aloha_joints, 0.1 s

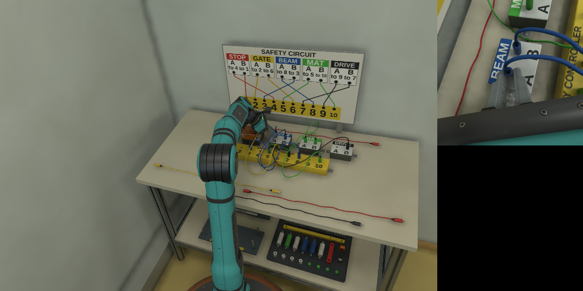R joints -14 12 101 -44 66 -83, 791 39 70, 27 -58 -77, -91 -42 0, 13. Base. Camera -440 -353 1150, 66 38 -66, 39 -91 -14
[-0.247, 0.204, 1.761, -0.763, 1.153, -1.443, 0.11, 0.000, 0.000, 0.000]

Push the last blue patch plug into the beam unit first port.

[-0.246, 0.212, 1.778, -0.768, 1.134, -1.427, 0.00, 0.000, 0.000, 0.000]
